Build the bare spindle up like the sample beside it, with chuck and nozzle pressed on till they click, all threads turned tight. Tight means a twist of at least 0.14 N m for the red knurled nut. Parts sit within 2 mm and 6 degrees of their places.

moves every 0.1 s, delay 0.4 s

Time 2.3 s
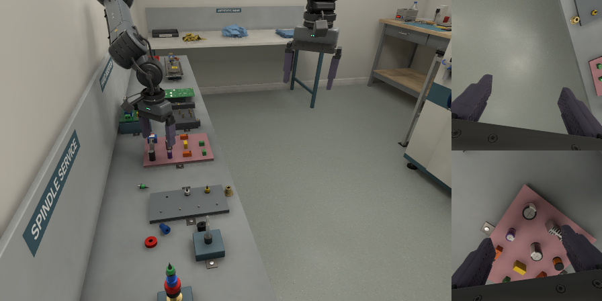C531 R449609449500600499414501551094e412511509 L552554425498600499408498538094e608457467

hold
B503503502
B511509508
B522518515
B531527522
B538534528
B543538531
B544539531
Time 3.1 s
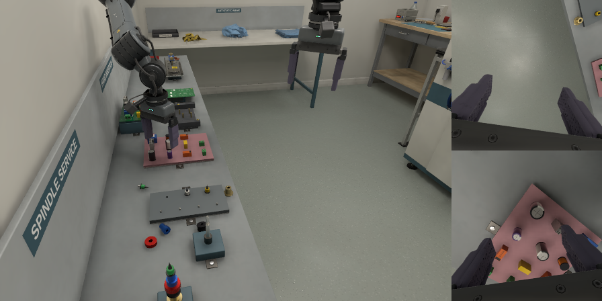C531 R453609446500600499413501550094e414511506 L557554424498600499407498537094e611457466

B543538530
B538534528
B531528523
B523520517
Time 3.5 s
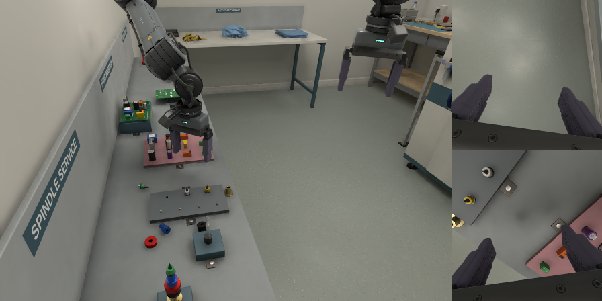C531 R481609425500600499409501542094e436511484 L587554412498600499404498528094e634457460

B513511509
hold
hold
hold
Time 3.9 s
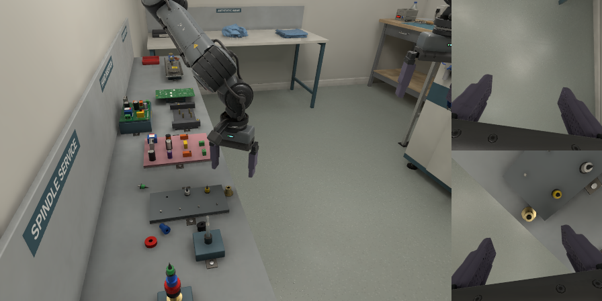C531 R509609409500600499406501535094e460511463 L615553405498600499402498521094e661457456

hold
hold
hold
R499500500499507502500
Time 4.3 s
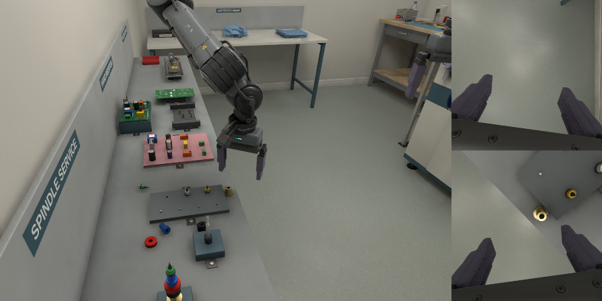C531 R512609408500600499406500534094e465511459 L618554404498600499402498520094e665457456

R499500501498515503460
R498500503496526505460
R496499505494535508460
R496501505492537508500
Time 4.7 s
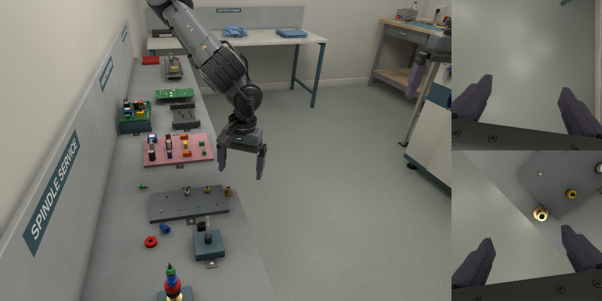C531 R512609408500600499406501534094e465511459 L618554404498600499402498520094e665457456

R496504504492533506500
R496507502494522504460
R497508500497511502468e505507508
R498505500499504501500
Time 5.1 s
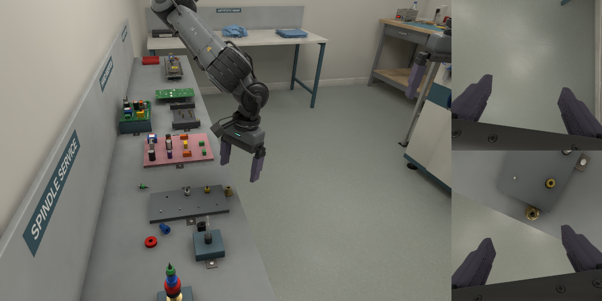C531 R511609409489599494430497572087e467514463 L618554404498600499402498520094e665457456

hold
hold
hold
hold
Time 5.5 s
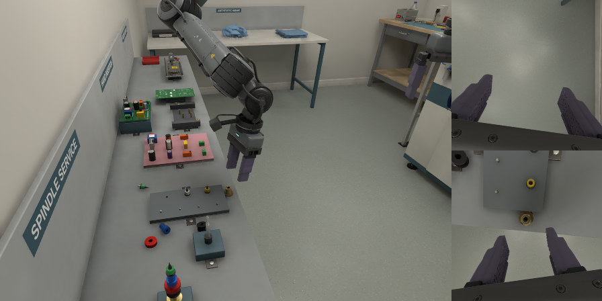C531 R509612410482598490453500588054e469519467 L618553404498600499402498520094e665457456

hold
R499500499499504504500
R498501499497508509500
R497505498496511513500
R494509497495514516500
R494513496495513515500
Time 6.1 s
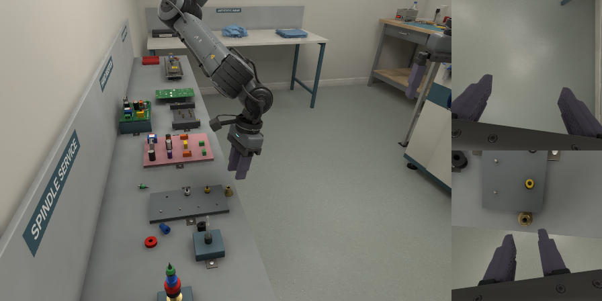C531 R509612410482598490454500589034e469519468 L618554404498600499402498520094e665457456

R494517496495509512500
R492518496497505507500
R491516496
R494512497
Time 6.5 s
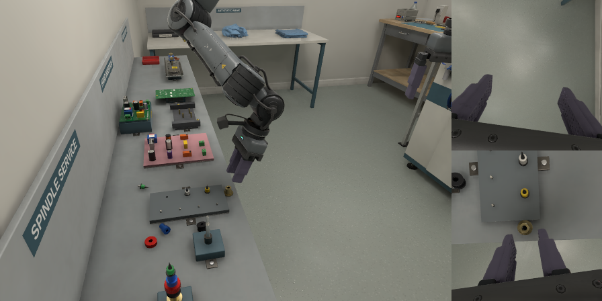C531 R507614409462592489470499595034e477525467 L618554404498600499402498520094e665457456

R497507499
R498503500
hold
R500500500
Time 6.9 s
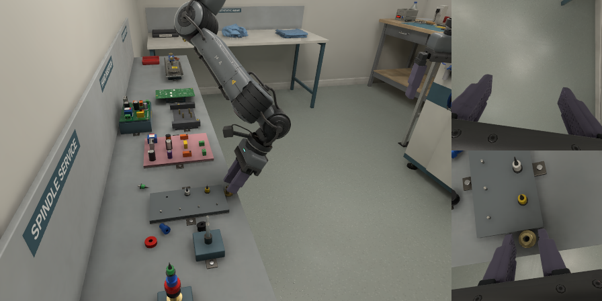C531 R505621407451586489479500598034e481525461 L618554404498600499402498520094e665457456

hold
hold
hold
R500500500500500500467
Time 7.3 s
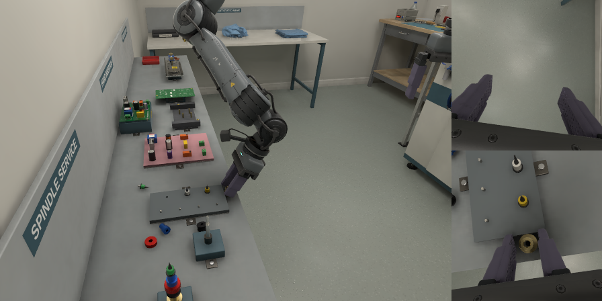C531 R503624407451587489478500598034e480524460 L618554404498600499402498520094e665457456

hold
hold
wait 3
R500495500
R500486499
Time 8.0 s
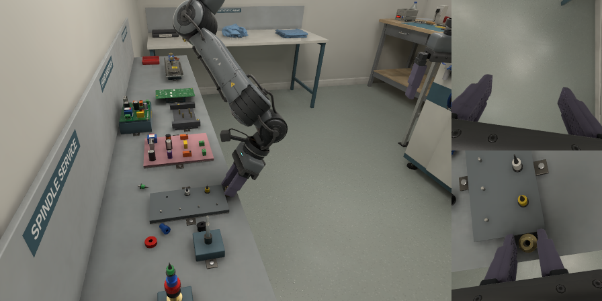C531 R503624407451587489478500598031e480524460 L618554404498600499402498520094e665457456

R498477491501494499500
R495471478502483497500
R491469465502475496500
R489472457502472496500
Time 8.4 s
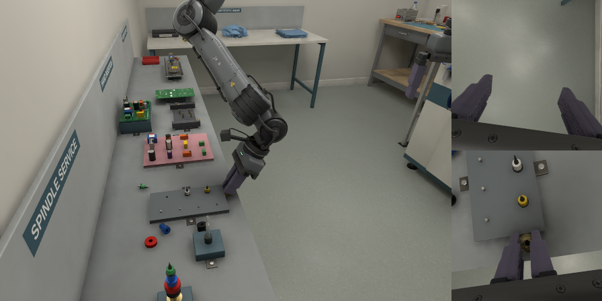C531 R503624407451587489478500598016e480524460 L618554404498600499402498520094e665457456

R489476454501471497500
R489477452500471498500
R488479451499472499500
R488480451498471499500
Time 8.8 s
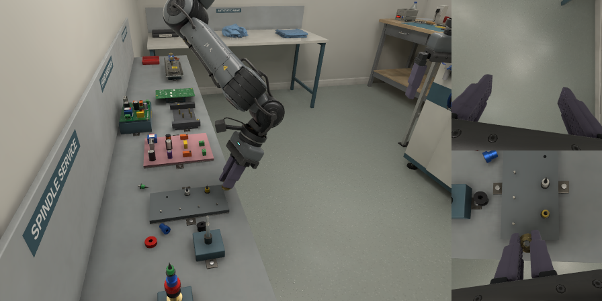C531 R502613400456588483462499592016e473518458 L618554404498600499402498520094e665457456

R489482456497470501500
R492487463496470502500
R496494474496476502500
R498500487497484501500
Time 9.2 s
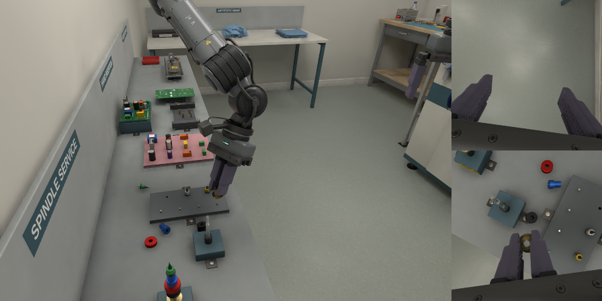C531 R497602379471590468426500567016e464502447 L618554404498600499402498520094e665457456

R499503495498491501500
hold
hold
hold
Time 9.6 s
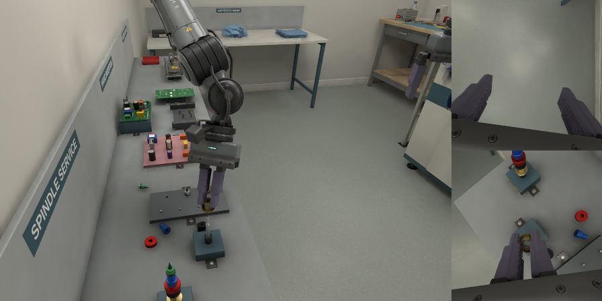C531 R493595361487588454404500529016e460493444 L618554404498600499402498520094e665457456

hold
hold
R500503500499500500500
R500506501
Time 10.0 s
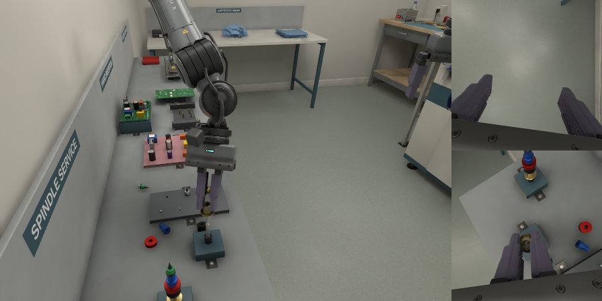C531 R493596359491587451401500517016e460493444 L618554404498600499402498520094e665457456

R500509501499500500500
R500510500
R500510500
R500509500
R500507500
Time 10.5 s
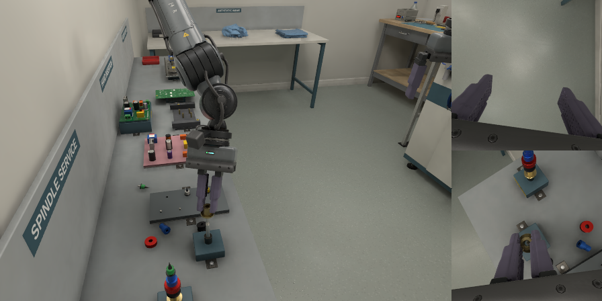C531 R493598359491586450402500517016e460494444 L618554404498600499402498520094e665457456

R500505500
R500504500
R500503500
R501502500
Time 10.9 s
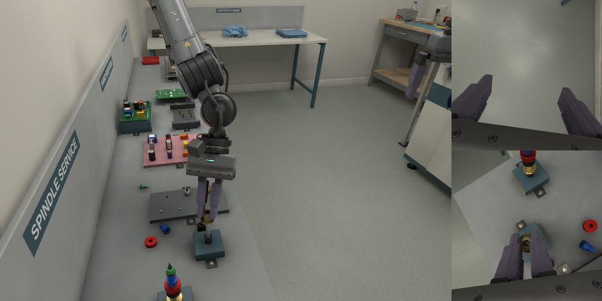C531 R493602359491586450402500517016e462497445 L618554404498600499402498520094e665457456

hold
R500500500
hold
hold
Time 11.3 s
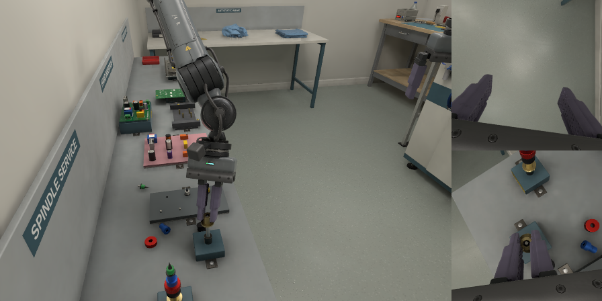C531 R493604359491586450402500517016e463498445 L618554404498600499402498520094e665457456

hold
hold
hold
R499500500
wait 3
R500507500
R500514500
R500516501
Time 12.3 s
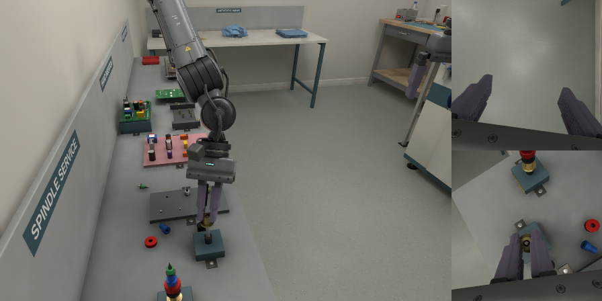C531 R493604359491586450402500517016e463498445 L618554404498600499402498520094e665457456

R500513501
R500511501
R500510501500500500518
R500508501
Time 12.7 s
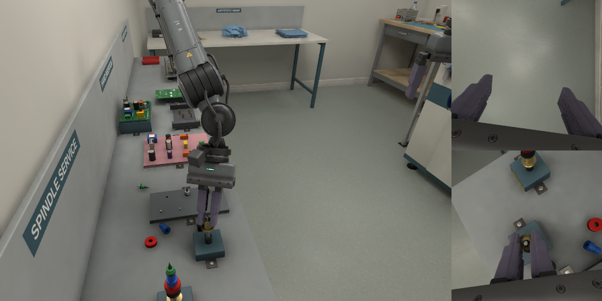C531 R493608359491586450402500517016e464500445 L618554404498600499402498520094e665457456

R500505501
hold
hold
hold
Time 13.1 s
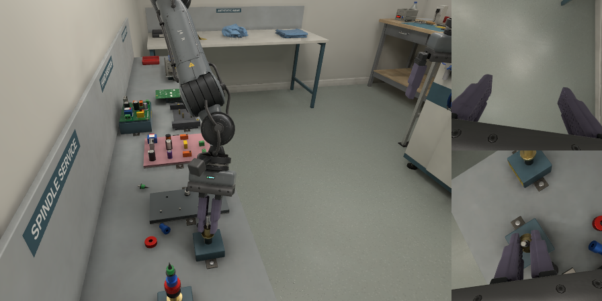C531 R493613359491586449402500517016e467504445 L618554404498600499402498520094e665457456

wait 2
R500491504
R499483510499499499506
R494485525495495497500
R490493541490490495508
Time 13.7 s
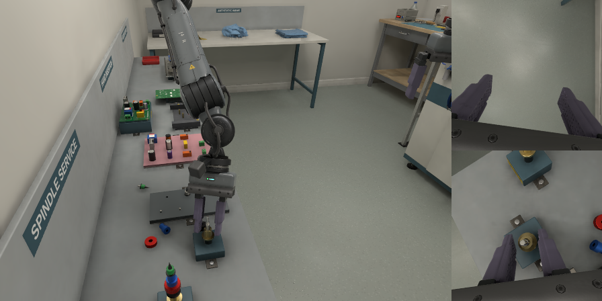C531 R493614359491586449402500517034e467504445 L618554404498600499402498520094e665457456

R487504546489488494500
R488510538489489494500
R493512521490492495500
R497511507493495497500
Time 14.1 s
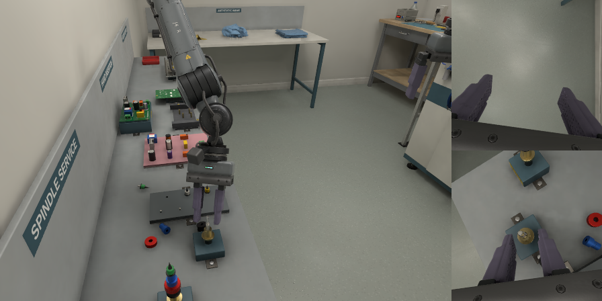C531 R492608364495584446401503514034e461498448 L618553404498600499402498520094e665457456

R500506499497497499500
R500502499499499500500
hold
hold
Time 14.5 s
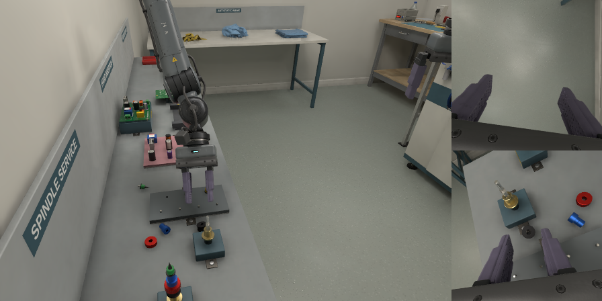C531 R487611380509576435401511499042e454494456 L618554404498600499402498520094e665457456

R500501497496497500500
R501504494493493499500
R502512491492492499500
R502517485492493499500
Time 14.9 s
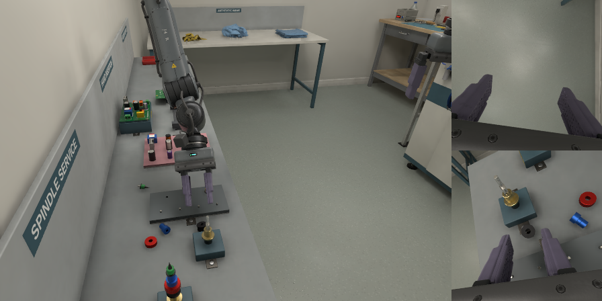C531 R487613380513572432401513495042e455497457 L618554404498600499402498520094e665457456

R503517485495496499500
R503514487
R502510490
R501506494
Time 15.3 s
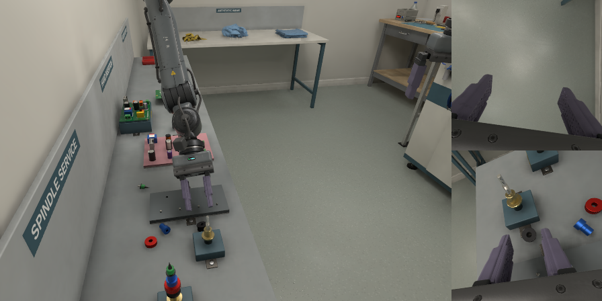C531 R487615378518567428402513487042e458502458 L618554404498600499402498520094e665457456

hold
hold
hold
R500500500500500500460
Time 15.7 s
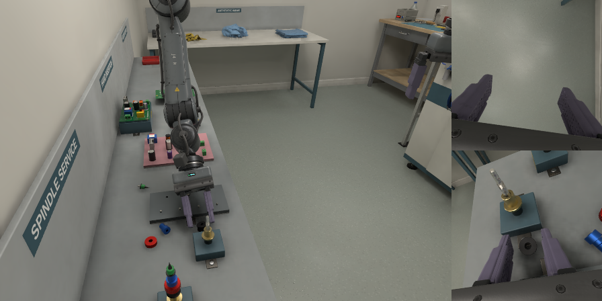C531 R489622372523563425403513481042e466511457 L618553404498600499402498520094e665457456

hold
hold
hold
hold
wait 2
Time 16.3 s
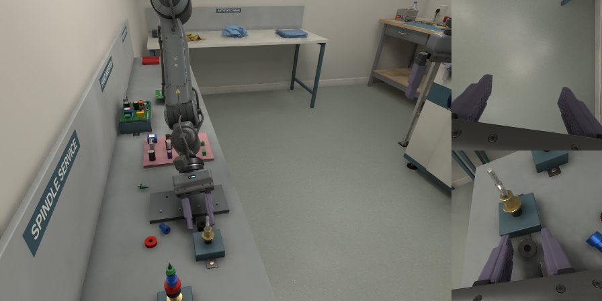C531 R489623371523563425403513481042e466512457 L618554404498600499402498520094e665457456

hold
R500495500
R500486500
R500471498501500500500
R500455495501501501500
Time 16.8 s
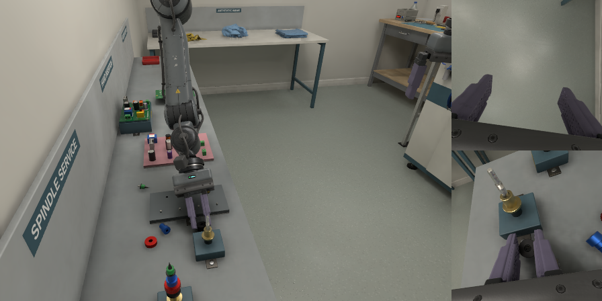C531 R489623371523563425403513481023e466512457 L618554404498600499402498520094e665457456

R502448488504506502500
R507452478509512505500
R510464472512517508500
R508479472512520509500
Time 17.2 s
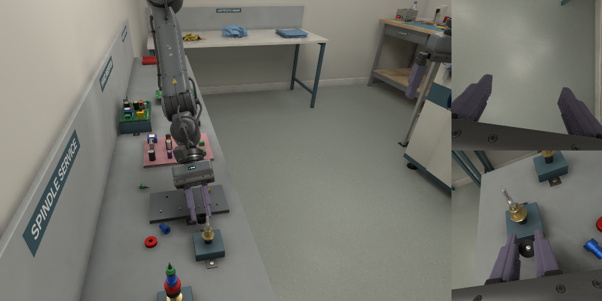C531 R489613371522563426402513482023e461505456 L618554404498600499402498520094e665457456

R505493480510517508500
R502505490506510505500
R500509497502505502500
hold
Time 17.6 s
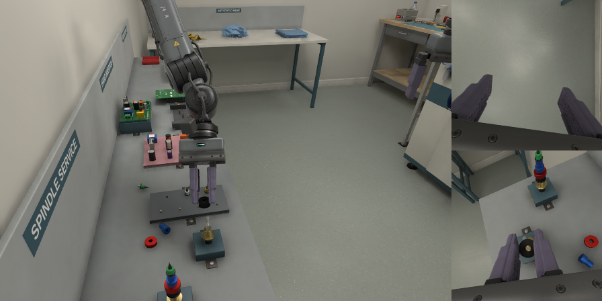C531 R492595361501574433400505503023e454489450 L618553404498600499402498520094e665457456

R501501500500500500500
hold
hold
hold
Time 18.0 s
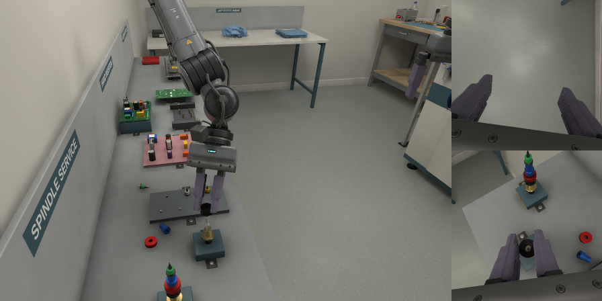C531 R492596357487578439402497518023e459494446 L618554404498600499402498520094e665457456

R499503500
R499507500
R500509500
R501509500
R500510500
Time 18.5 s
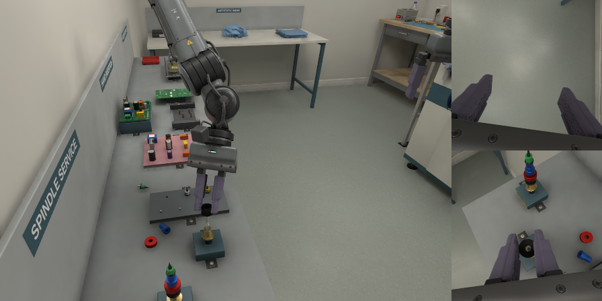C531 R493596357487578439402497517023e459495446 L618554404498600499402498520094e665457456

R500510500
R500508500
R500506500
R500504500
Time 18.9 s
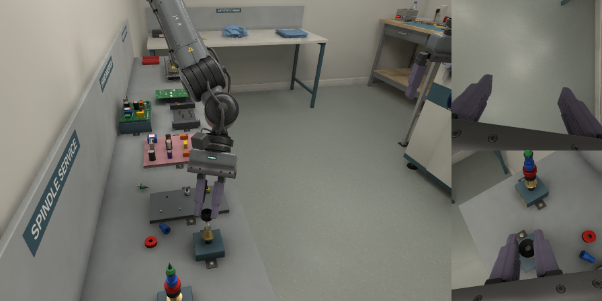C531 R493600357487578439402498517023e461497446 L618554404498600499402498520094e665457456

R499503500
hold
R500500500
hold
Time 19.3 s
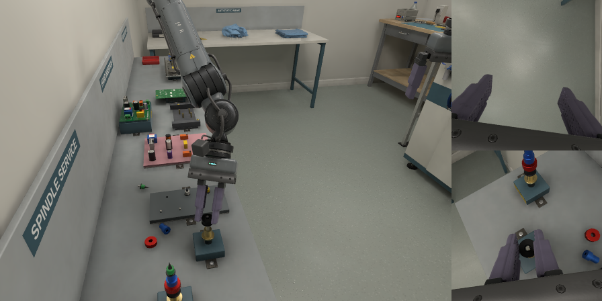C531 R493604357487578439402498517023e463500446 L618554404498600499402498520094e665457456

hold
R500504500501500500500
R500508500
R500508500
R500507500500500500518
R500505500
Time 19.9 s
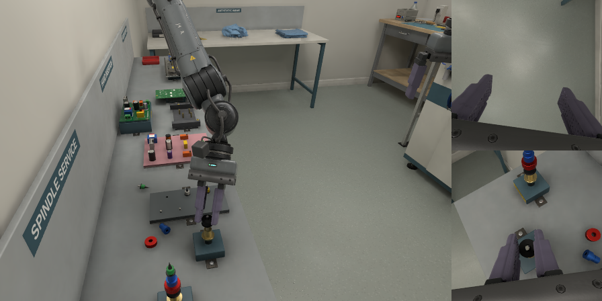C531 R493604357487578439402497517023e463500446 L618554404498600499402498520094e665457456

R500504500
hold
hold
hold
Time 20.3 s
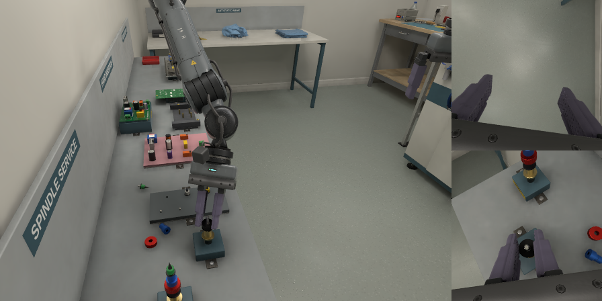C531 R493608357487579440402497517023e465502446 L618554404498600499402498520094e665457456

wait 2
R500492504
R500482509500501500500
R493472514501506499500
R484469519503512497500
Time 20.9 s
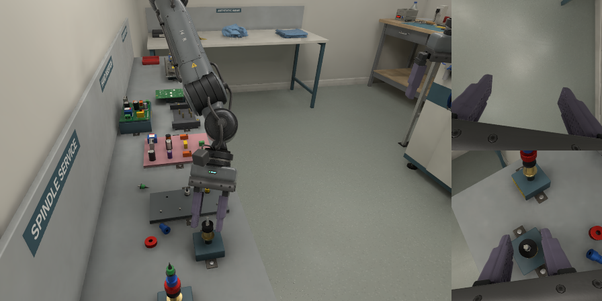C531 R493609357487579440402497517041e465503446 L618554404498600499402498520094e665457456

R470482516505520496500
R458501511506528495500
R454516507506530496500
R455524503505528497500
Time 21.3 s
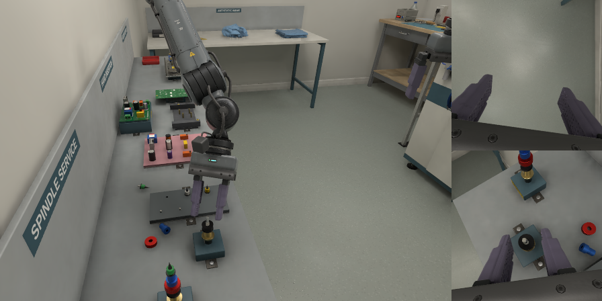C531 R492601361486579441402498521041e460497447 L618554404498600499402498520094e665457456

R462532498503522498500
R470538494502515499500
R479537492501507500500
R487531490
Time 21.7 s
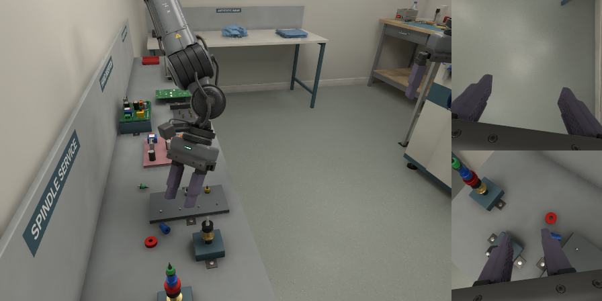C531 R475600366471585455417501555041e458494448 L618554404498600499402498520094e665457456

R490525491
R493519492
R495512494
R497506496
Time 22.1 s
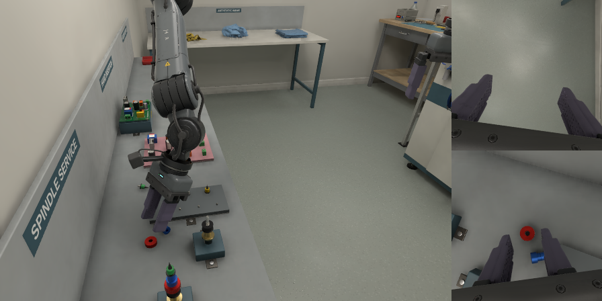C531 R461615364464587467433500574041e468506445 L618554404498600499402498520094e665457456

hold
hold
R500500500
hold
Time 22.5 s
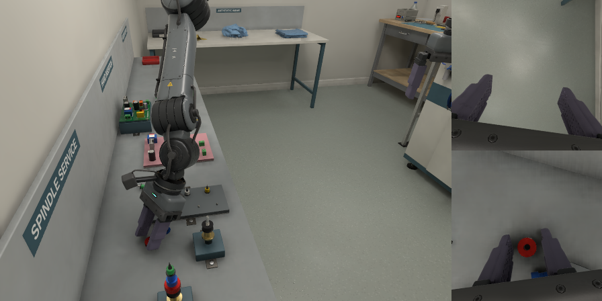C531 R458624361464587466432500574041e478512441 L618554404498600499402498520094e665457456

R500500500500500500460
hold
hold
hold
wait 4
